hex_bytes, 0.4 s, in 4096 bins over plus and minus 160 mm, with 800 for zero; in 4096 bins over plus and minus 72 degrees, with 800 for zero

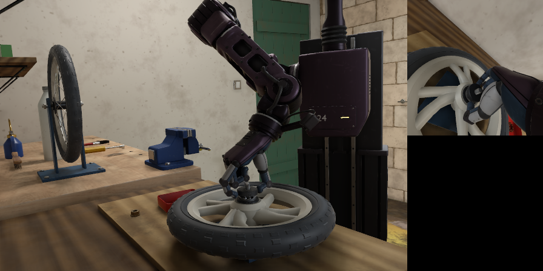R 66 186 571, 0 100 0, -92 0 -40, 26, tips 13 13 91, 13 64 92, 5 38 53, -9 36 47, -19 35 43. Base. Camera 278, -1 12 99, 100 6 0

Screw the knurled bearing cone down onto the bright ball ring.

8047FF805801803331B2E7FC80680D8008008008007EF85D8017F083580C7EC83A800800800
